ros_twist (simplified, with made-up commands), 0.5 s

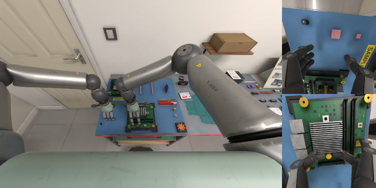R 424 36 51, -5 -17 -98, -100 -1 5, 8, tips 0 -15 128, 23 85 142, 0 11 130, -23 86 141. L 422 212 59, 0 -5 -100, 100 2 0, 82, tips 0 51 145, 23 -49 146, 0 -49 146, -23 -49 146. Base. Head 0 54. Camera 128 2 697, 58 0 -81, 0 -100 0

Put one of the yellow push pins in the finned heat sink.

right_twist: {linear: {x: 0.000, y: 0.000, z: 0.000}, angular: {x: 0.00, y: 0.00, z: 0.00}}
right_gripper: {position: 0.011}
right_thumb: {thumb_x: 0.000, thumb_y: -0.008, thumb_z: 0.000}
right_index: {index_x: 0.000, index_y: 0.000, index_z: 0.000}
right_middle: {middle_x: 0.000, middle_y: 0.013, middle_z: 0.003}
right_ring: {ring_x: 0.000, ring_y: 0.000, ring_z: 0.000}
left_twist: {linear: {x: 0.000, y: 0.000, z: 0.000}, angular: {x: 0.00, y: 0.00, z: 0.00}}
left_gripper: {position: 0.083}
left_thumb: {thumb_x: 0.000, thumb_y: 0.000, thumb_z: 0.000}
left_index: {index_x: 0.000, index_y: 0.000, index_z: 0.000}
left_middle: {middle_x: 0.000, middle_y: 0.000, middle_z: 0.000}
left_ring: {ring_x: 0.000, ring_y: 0.000, ring_z: 0.000}
cmd_vel: {linear: {x: 0.000, y: 0.000}, angular: {z: 0.000}}
head: {pan: 0.00, tilt: 0.00}
